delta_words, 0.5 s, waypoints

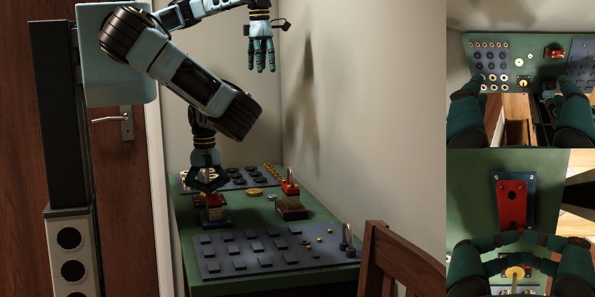R -65 440 1454, 0 100 0, -99 0 -15, 2, tips 19 -9 107, 19 10 107, -19 6 108, -19 -6 107. L 107 113 1635, 0 100 0, 14 0 -99, 112, tips 19 66 131, 19 -66 131, -19 -66 131, -19 66 131. Base. Camera 1305, -1 21 98, 100 5 0

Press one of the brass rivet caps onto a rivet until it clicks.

R up 4 tipaway 0 close 2t500505499i500492497m500495497r500505497 L right 1 away 1 B500500500
